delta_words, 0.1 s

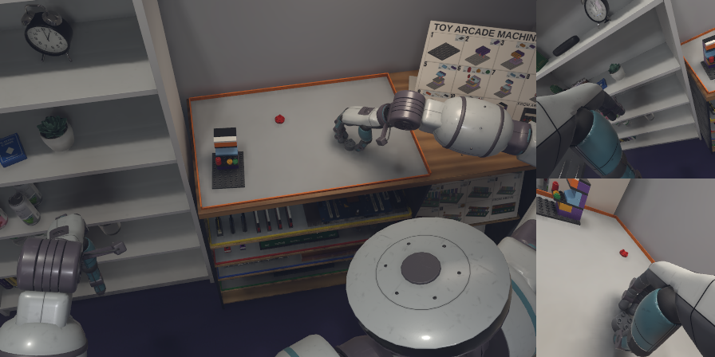R 249 1148 895, -3 100 3, -74 -5 67, 36, tips 21 30 153, 33 86 155, 9 87 154. L -370 908 406, 0 100 0, 47 0 -88, 119, tips 21 14 152, 30 -130 154, 6 -130 154. Camera 1183, 0 83 55, 100 0 0

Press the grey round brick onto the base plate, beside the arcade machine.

R down 1t500500500i500499500m500500500
